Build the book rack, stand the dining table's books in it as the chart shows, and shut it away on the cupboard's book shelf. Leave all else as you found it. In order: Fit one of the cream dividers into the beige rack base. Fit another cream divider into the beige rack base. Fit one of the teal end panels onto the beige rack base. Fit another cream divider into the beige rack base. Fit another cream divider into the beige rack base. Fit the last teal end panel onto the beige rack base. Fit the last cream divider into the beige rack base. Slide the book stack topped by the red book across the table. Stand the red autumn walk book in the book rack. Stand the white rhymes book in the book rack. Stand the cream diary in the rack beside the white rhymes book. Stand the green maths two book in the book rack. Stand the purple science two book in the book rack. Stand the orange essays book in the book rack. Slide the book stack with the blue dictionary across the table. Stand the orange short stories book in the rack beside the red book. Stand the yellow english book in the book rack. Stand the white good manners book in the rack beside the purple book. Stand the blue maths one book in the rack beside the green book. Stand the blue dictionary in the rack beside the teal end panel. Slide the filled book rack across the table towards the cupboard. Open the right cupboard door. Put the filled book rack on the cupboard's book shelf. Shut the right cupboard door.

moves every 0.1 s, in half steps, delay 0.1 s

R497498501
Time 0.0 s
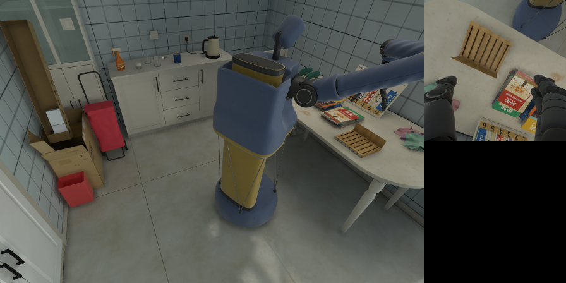C540 R752682569499600500427500568152t500408677i515590678m485590678e728570465

R497494501
R497488501e503498495
R496478500e503488495
R496468500e503478495
R497460501e502470497
R497452501e500464496
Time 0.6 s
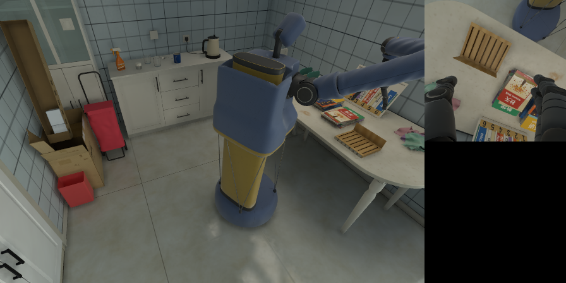C540 R752678569499600500427500568152t500408677i515590678m485590678e728567465

R497446501e498460495
R497446501e498460495
R498452499e502464497
R498456499e505466496
R497456501e505464496
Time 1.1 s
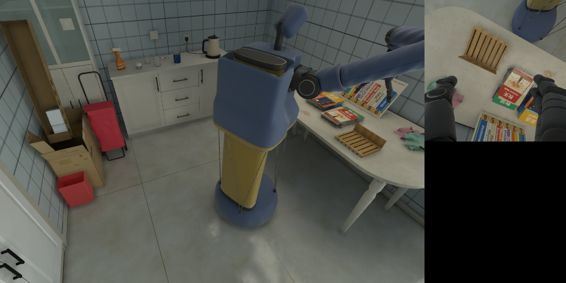C540 R752666569499600500427500568152t500408677i515590678m485590678e728555465

R496454500e502462497
R496452500e502462497
R496452500e502462497
R497454501e504464497
R497454501e502464497
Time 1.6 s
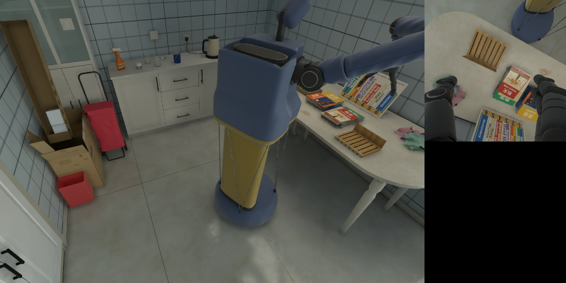C540 R752654569499600500427500568152t500408677i515590678m485590678e728544465

R497456501e502466497
R497458501e503466495
R496456500e503466495
R496454500e503464495
R496454500e503464495
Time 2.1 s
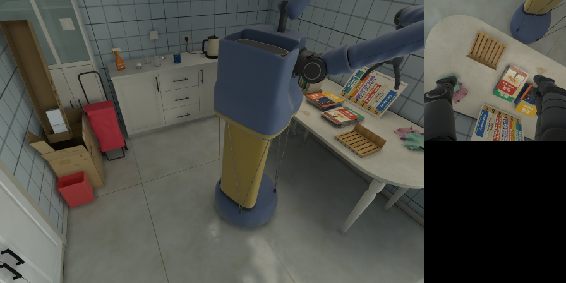C540 R752643569499600500427500568152t500408677i515590678m485590678e728533465

R497454501e504464497
R497456501e502464497
R497456501e503466495
R496456500e503466495
R496454500e503466495
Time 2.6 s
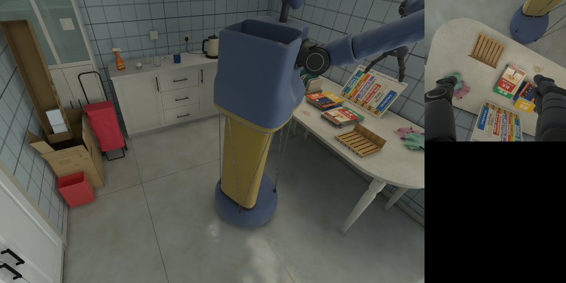C540 R752632569499600500427500568152t500408677i515590678m485590678e728521465

R496454500e502466497
R497456501e502466497
R497458501e502466497
R497462501e505470496
R496470500e507474495
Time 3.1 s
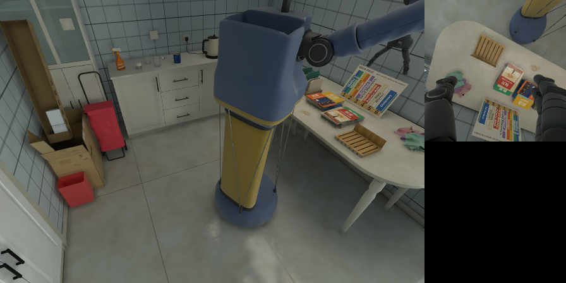C540 R752621569499600500427500568152t500408677i515590678m485590678e728510465

R496478500e507484495
Re505496496
hold
hold
hold
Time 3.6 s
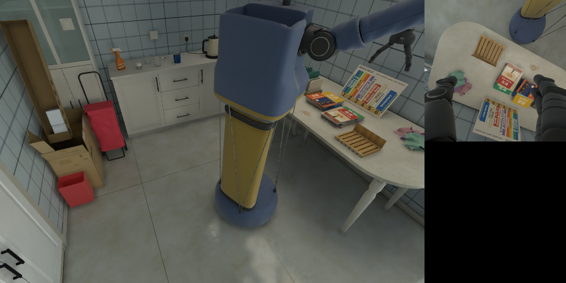C540 R752617569499600500427500568152t500408677i515590678m485590678e729505465

hold
B500503498
B501509493
B502516487
B503523481
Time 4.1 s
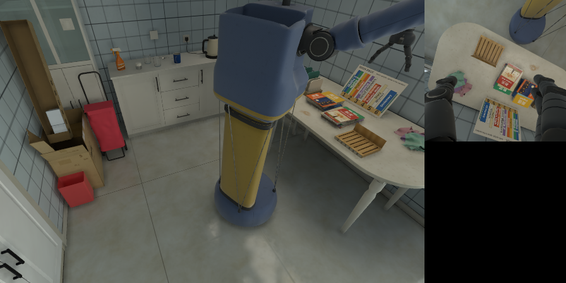C540 R751617568499600500428499569152t500408677i515590678m485590678e727505465

B503531475
B504538469
B505545464
B507550459
B508556454
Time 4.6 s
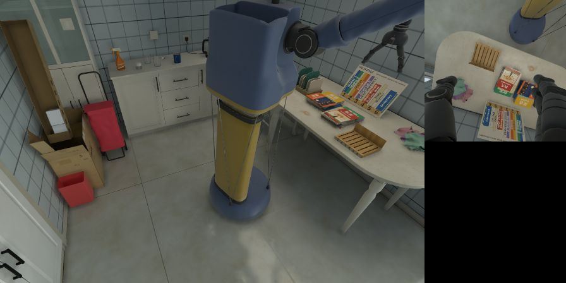C540 R738617565499600500436500577152t500408677i515590678m485590678e706505465

B508561450
B508565448
B509568445
B510571442
B511573441
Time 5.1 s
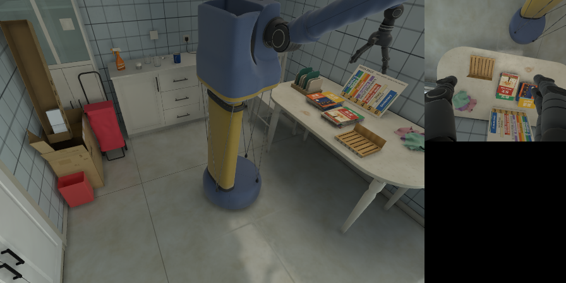C540 R716617562499600500451500587152t500408677i515590678m485590678e667505470

B511574440
B511574440
B511574440
B510572441
B510570442
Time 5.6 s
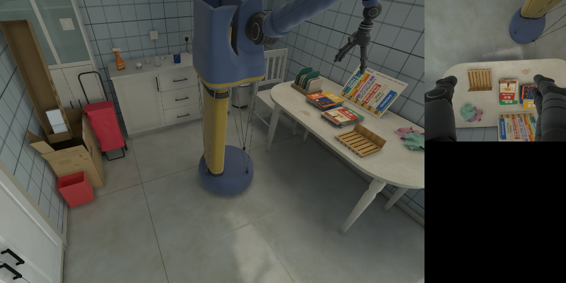C540 R690617564499600500471500596152t500408677i515590678m485590678e622505484

B510568445
B509565448
B508559452
B507555455
B506549460
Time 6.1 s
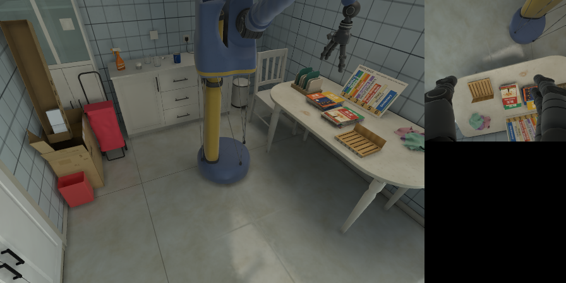C540 R669617570499600500490500600152t500408677i515590678m485590678e586506506

B505543465
B505537470
B504530475
B502522482
B501515488
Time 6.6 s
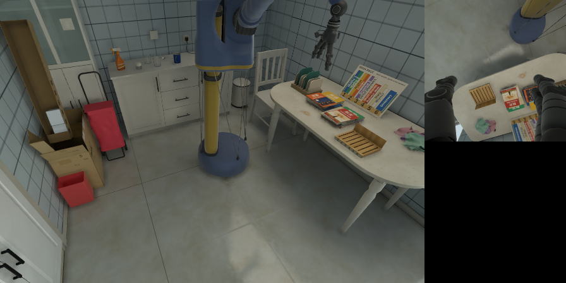C540 R657617575499600500501500600152t500408677i515590678m485590678e565506522

B501508494
hold
hold
hold
hold
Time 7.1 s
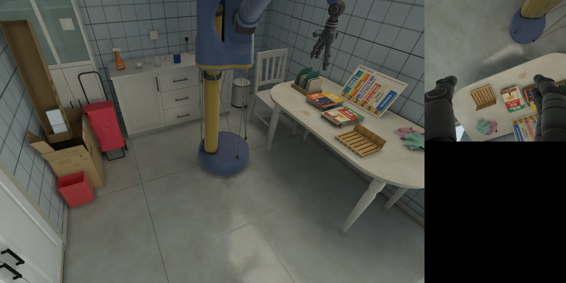C540 R655617576499600501503500600152t500408677i515590678m485590678e561506526

hold
hold
hold
hold
R519536506509508496500t500506500i500494500m500494500e502512492
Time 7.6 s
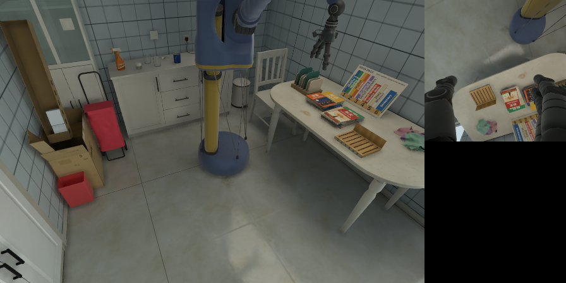C540 R655617577499600500503500600152t500408677i515590678m485590678e561505526

R539574513518516492500t500512500i500488500m500488500e510546471
R549592511523520488500t500511500i500489500m500489500e511586451
R547588510523518488500t500509499i500490499m500490499e506604444
R527554509514512492500t500507499i500489499m500489499e499574461
R508518507t500506500i500489500m500489500
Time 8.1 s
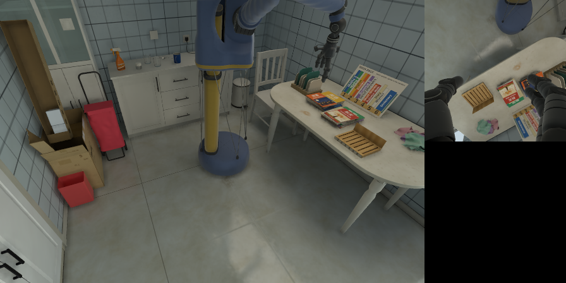C540 R665636579506599516516483597129t500423677i515574678m485574678e565517519

Rt500506500i500488500m500488500
R496494507501500498500t500507500i500488500m500488500
Rt500508500i500488500m500488500
Rt500508500i500488500m500488500
Rt500509500i500488500m500488500
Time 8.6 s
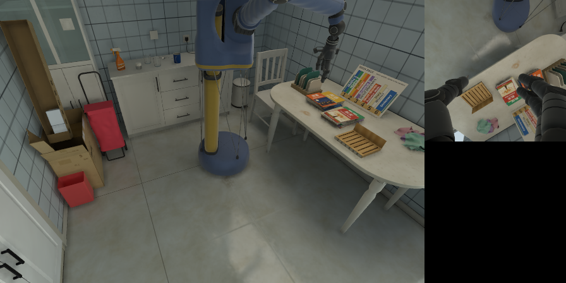C540 R665636580508598517516482597103t500432677i515558678m485558678e564521517

R499498502t500509500i500488500m500488500
R498498503t500510500i500488500m500488500
R498502503501500498500t500510500i500488500m500488500
R498506503503500499500t500510500i500488500m500488500e493514492
R498510503505500498500t500512500i500488500m500488500e491514492
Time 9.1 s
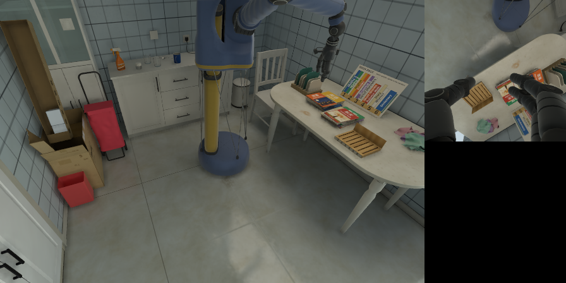C540 R665637580508598517516482597070t500447677i515539678m485539678e564522517

R501514503508502498500t500512500i500488500m500488500e489518491
R501518503510502499500t500512500i500488500m500488500e487530486
R500522504513502498500t500512500i500490500m500490500e487538483
R500526504513502498500t500512500i500495500m500495500e485538482
R502530505514502496500t500512500i500496500m500496500e483542481
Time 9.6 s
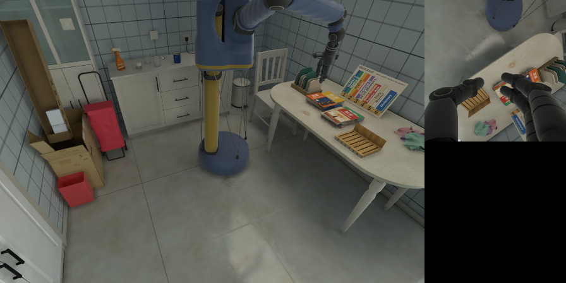C540 R666642580509596525517474595034t500465677i515521678m485521678e562526515

R502532505516502495500i500499500m500499500e480546482
R502536508517502494500t500504499i500495499m500495499e479550481
R504542509519502495500t500502500i500499500m500499500e481554480
R503544511519502495500t500504499i500498499m500498499e481558480
R504548514522504494500t500509497i500494498m500494498e479560481
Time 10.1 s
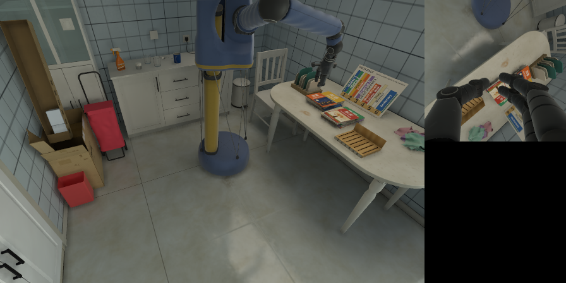C540 R667653582513590541518458589017t500477676i515517678m485517678e558537510

R505550516523504492500t500500501i500501500m500501500e480564482
R505554519523504492500t500502500i500498500m500498500e483570481
R506556522524504490500t500498501i500504501m500504501
R507558525524504490500
R508560527525504489500t500499501e488572489
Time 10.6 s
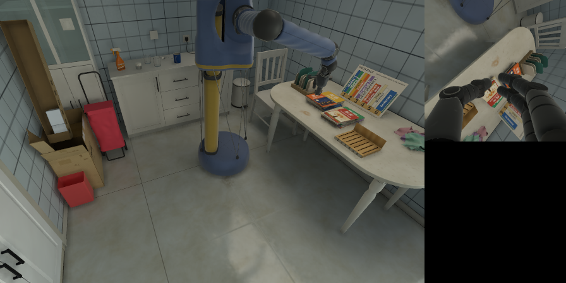C540 R669667586520579558517439577012t500481676i515516677m485516677e554554505

R506562533525504489500e492578491
R506566538525504489500e496576491
R504566541525504489500e499576493
R506566547525506489500e502582497
R516562553525512493500
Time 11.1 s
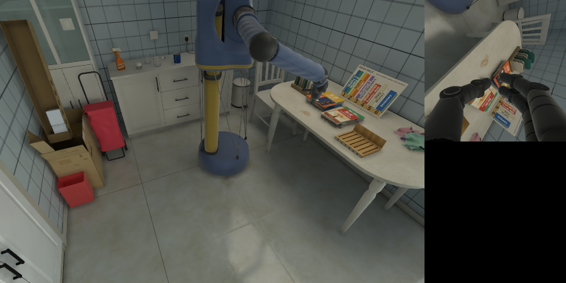C540 R671682595527563572514423562015t500480677i515518678m485518678e553574503

R527556559525522500500
R534548563526528508500
R537544565526530510500e518588508
R540540568526530510500e522584510
R539538573527530513500e527582513
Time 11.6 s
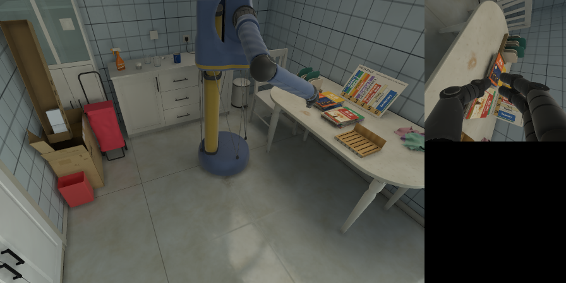C540 R680698612542545579527411537015t500480677i515518678m485518678e556598504

R536536575529530514500e529586518
R536532575531528515500e528584520
R532528578531526515500e533580523
R531526579531526515500e535580527
R528526580532526516500e536578530
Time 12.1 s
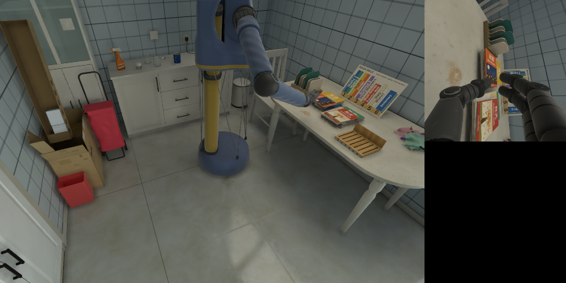C540 R689706629554532578543410507015t500480677i515518678m485518678e565620509

R526522579531524518500e538574531
R524518580531522518500e539570533
R519516580531522518500e539568536
R517514581531520518500e541564537
R515514580531518518500e545562539
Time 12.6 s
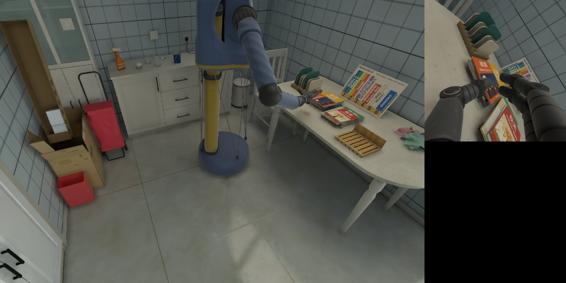C540 R696712650565521573555421473015t500480677i515518678m485518678e575640517

R513512579531516518500e544558541
R510510577530516517500e544552541
R507506573529514518500e541548541
R504506571527514517500e541544541
R501506567527512517500e541540541
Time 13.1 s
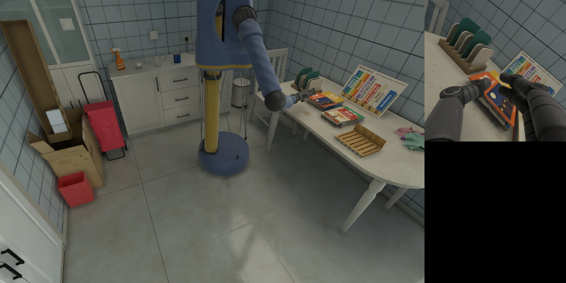C540 R700715672573513567561445443015t500480677i515518678m485518678e587655529

R500504564526512515500e542538540
R500504562524510514500e540534539
R497502558523510513500e537530539
R496500555522508515500e535526536
R494500552520506514500e531524534
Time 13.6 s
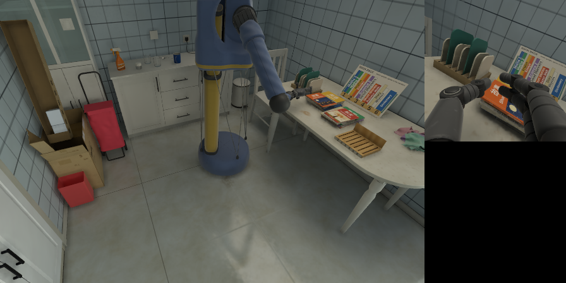C540 R700717687578508562561469427015t500480677i515518678m485518678e598664540

R494500547518506513500e531520531
R493498544518506513500e530518533
R494500540517506510500e527516529
R494500536514504508500e524514527
R494500531511504509500e519510522
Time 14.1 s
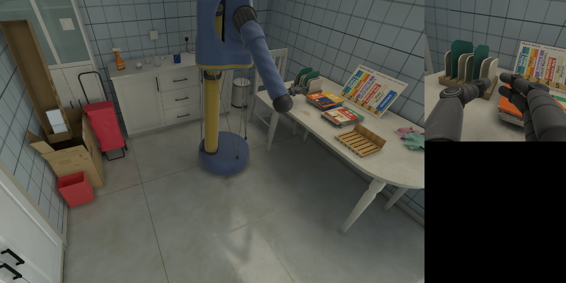C540 R699717698580507560560488421015t500480677i515518678m485518678e606670549

R494498527509504508500e517508519
R493498524509502505500e516506516
R495498520507502504500e514506512
R497498514505502503500e508504509
R497498510503502502500e506502506
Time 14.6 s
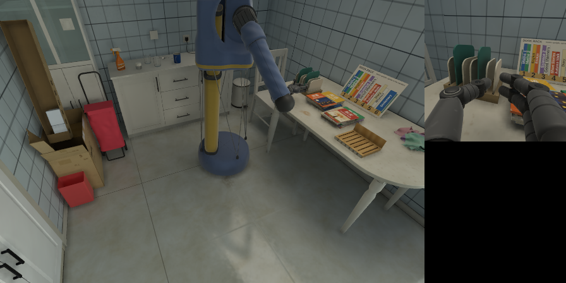C540 R698718704581507558558498419015t500480677i515518678m485518678e610673554

R496498507
R497498505502500501500
hold
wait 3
R498496503
hold
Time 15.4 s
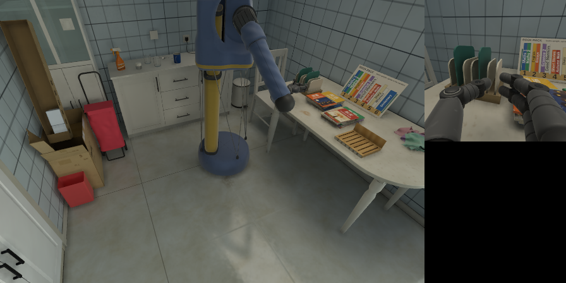C540 R698718705581507558558500418015t500480677i515518678m485518678e611674555

hold
hold
R513508514
R527518525
R538524531
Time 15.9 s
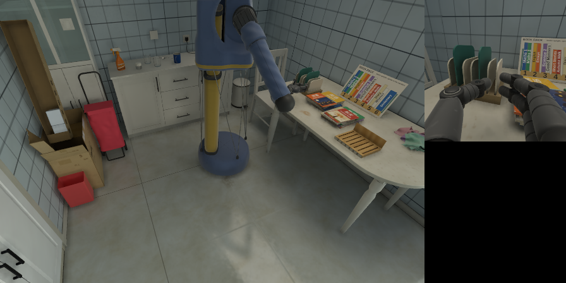C540 R700719707581507558558500419015t500480677i515518678m485518678e612674556

R538524526e526510531
R535522527497500501500
R530520524
R518514517
R508506507
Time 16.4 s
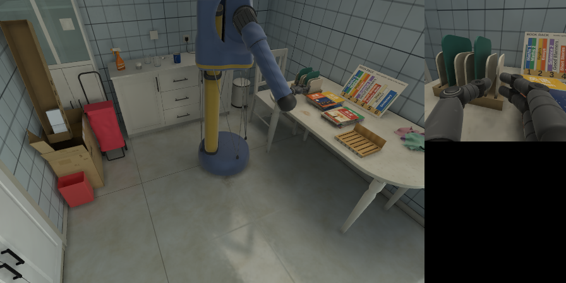C540 R709725714581507558558500419015t500480677i515518678m485518678e617678565

R501500503
hold
R498496503
hold
hold
R499498502
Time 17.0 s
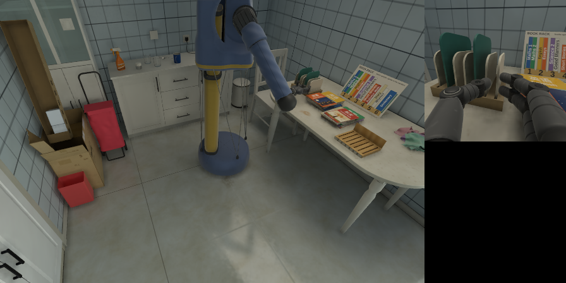C540 R710726714581508558558500418015t500480677i515518678m485518678e618678566

R506498506
R517496510501502498500
R528494516
R530496517500502500500e522498517
R530496517
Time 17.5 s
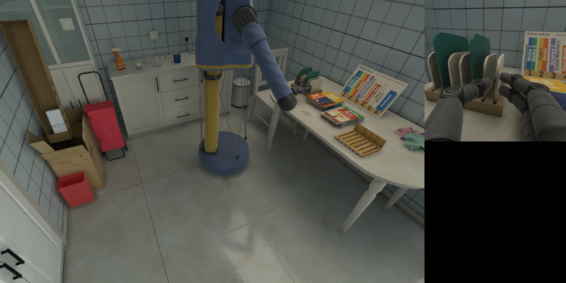C540 R713725716582507557557500418015t500480677i515518678m485518678e619679568

R530494517
R523496513500502500500
R509496508
Rt500499500
hold
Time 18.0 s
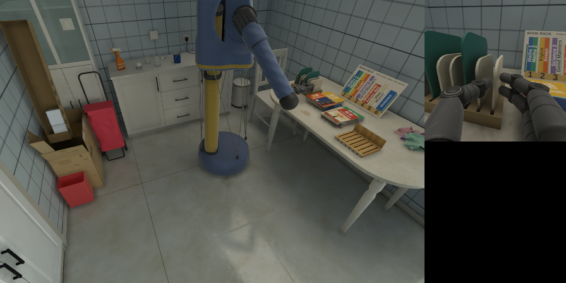C540 R720725719582507556556500417013t500482676i515518678m485518678e623679572

R498498503t500504500i500496500m500496500
hold
Rt500504500i500496500m500496500
Rt500504500i500495500m500496500
Rt500504500m500495500
Rt500502499i500498499m500498499
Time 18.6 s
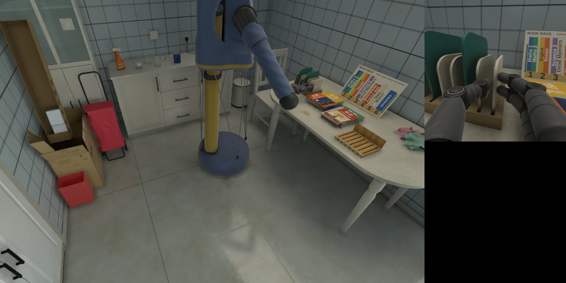C540 R720725719582507556556500417004t500487677i515513678m485513678e623679572

Rt500511495i500492496m500492496
Rt500518490i500486493m500486493
Rt500520489i500485493m500485493
Rt500520490i500485493m500485493
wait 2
R499470502
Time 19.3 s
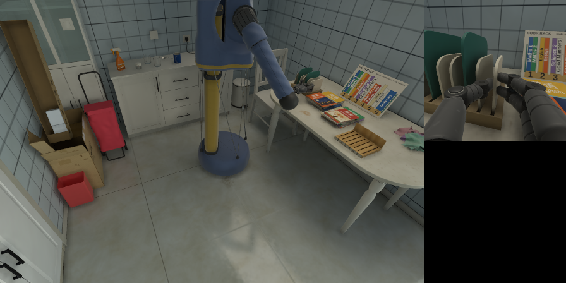C540 R720725719583507556556500417001t500489675i515512677m485512677e623680573

R497442501e511478481
R496430491501506498500e506480481
R493438480502514497500e493498492
R491450467501524494500e476522505
R489462450501530494500e465534510
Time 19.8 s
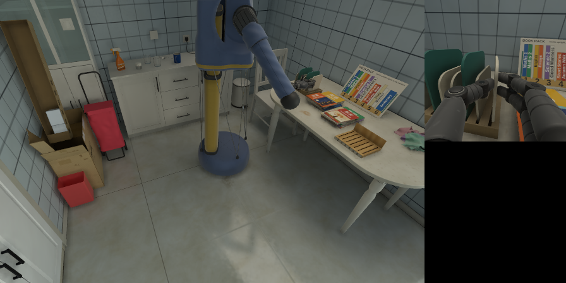C540 R719713717585506552552500415000t500490675i515512677m485512677e623677570

R492478424503524495500e461512483
R499486403502514497500e465480448
R502496391502506497500e466460426
R503498394502502497500e467454424
R503498394500502496500e466452426
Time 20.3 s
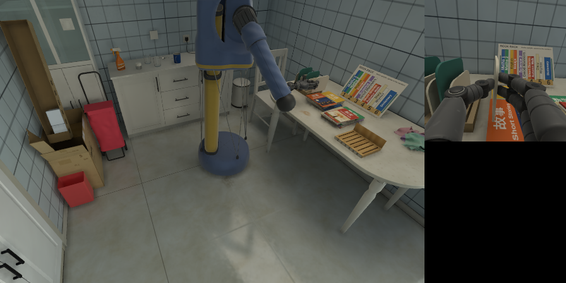C540 R719708695593503538538500407000t500490675i515512677m485512677e615676561

R503498394e464450429
R504500392502502497500e463448431
R504498392502502497500e465448436
R504498392e463448440
R504498392501502498500e461450443
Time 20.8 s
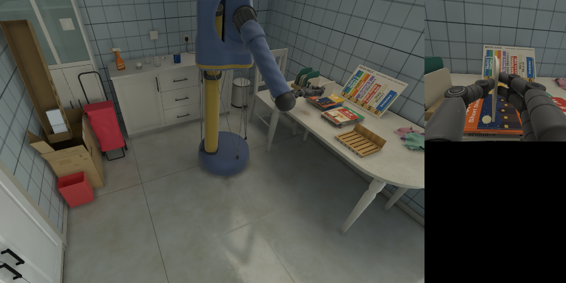C540 R721708666593500536536500407000t500490675i515512677m485512677e606663543

R503498394502502497500e462450449
R501500393e465452453
R504498392501502498500t500518492i500483493m500484494e466452455
R504498392501504498500e465454460
R504496392e465456464
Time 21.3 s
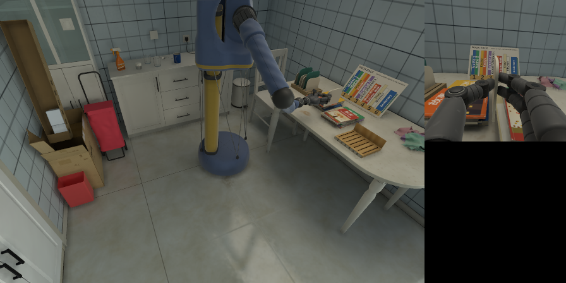C540 R722709638594499535535501406000t500490675i515512677m485512677e596650529

R503498394500502496500e466460467
R502498391500502496500e468462471
R503498394e471464474
R504498392501504498500e472468477
R503498394e477470480
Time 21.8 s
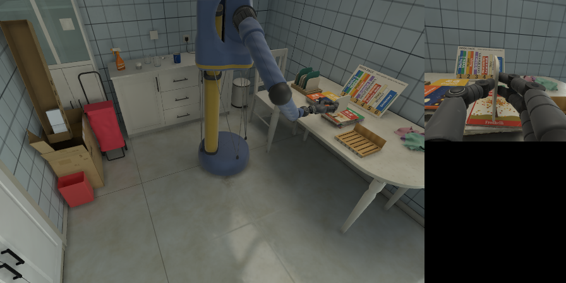C540 R724709609594496534534501406000t500490675i515512678m485512678e588639520

R504496392502502497500
R504496392502502497500
R503498394
R503498394501504498500e485482489
R503496394e491486492
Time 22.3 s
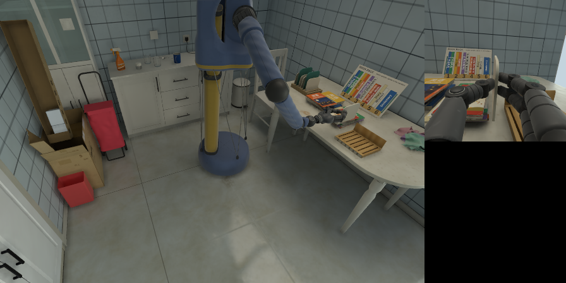C540 R725709580595494532532502405000t500490675i515512678m485512678e581632515

R503498394499502497500e493492496
R502496391499502497500e495496497
R503498396502504497500
R508500417
R508504440e498522508
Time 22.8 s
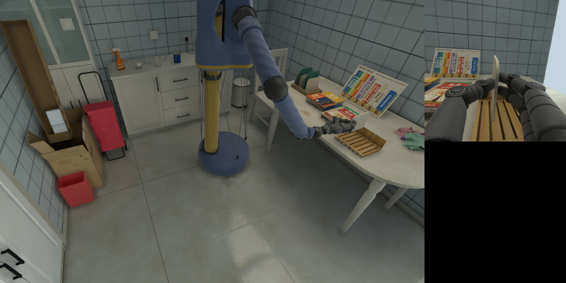C540 R727710551595492530531502405000t500490675i515512678m485512678e579628514

R509504452e481534510
R512508447e473550515
R518514436e477564521
R522518437e487566527
R520520445e496560528
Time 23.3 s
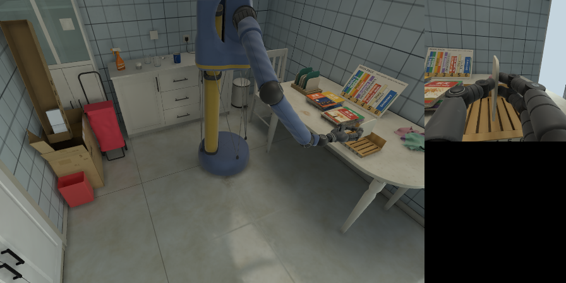C540 R731712535595492530530502405000t500490675i515512678m485512678e574636516

R517514457e502548524
R511508472e505538519
R507502483e506528515
R503498490e503522511
Rt500517492i500482492m500483492e501518510
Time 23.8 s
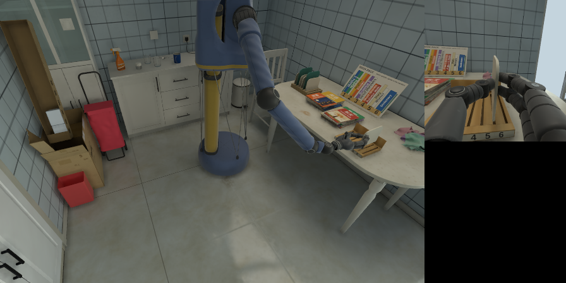C540 R735717524595492530530502405000t500490675i515512678m485512678e573646520

hold
hold
hold
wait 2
R499492502
hold
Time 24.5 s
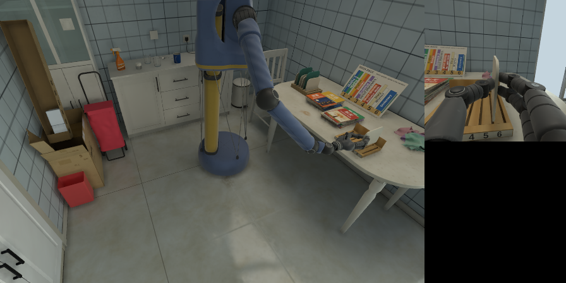C540 R736717524595492529530502405000t500490675i515512678m485512678e573647521

hold
hold
R508502507499496497500e513532519
R516510512498492495500e519550531
R515516513498492495500e520554534
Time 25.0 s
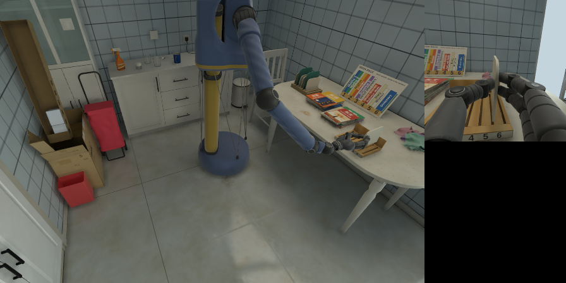C540 R736717524595492530531501405000t500490675i515512678m485512678e573648521

R509514508497494496500e516542529
R503514504e511534525
R499512502500500500500e505528519
R493512501498502503500e499518511
R491508500497500505500e495504502
